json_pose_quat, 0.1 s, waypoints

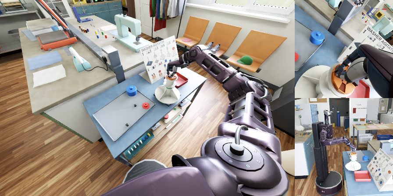R 538 -349 1023, -1 10 -100, 93 36 2, 2, tips 13 28 105, 13 49 106, 5 38 54, -8 35 48, -18 34 44. Base. Head -22 51. Camera 121 -31 1422, 58 -23 -78, -37 -93 0
{"arm": {"position": [0.538, -0.349, 1.023], "rotation": [0.034, -0.565, -0.824, -0.036], "gripper": 0.002, "thumb": [0.013, 0.028, 0.105], "index": [0.013, 0.049, 0.106], "middle": [0.005, 0.038, 0.054], "ring": [-0.008, 0.035, 0.048], "little": [-0.018, 0.034, 0.044]}, "base": [0.000, 0.000, 0.000], "head": [-0.376, 0.898]}

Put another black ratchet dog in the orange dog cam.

{"arm": {"position": [0.549, -0.349, 1.023], "rotation": [0.025, -0.751, -0.658, -0.046], "gripper": 0.000, "thumb": [0.013, 0.037, 0.102], "index": [0.014, 0.040, 0.103], "ring": [-0.008, 0.035, 0.049], "little": [-0.018, 0.033, 0.045]}, "base": [0.000, -0.001, 0.000], "head": [-0.366, 0.897]}
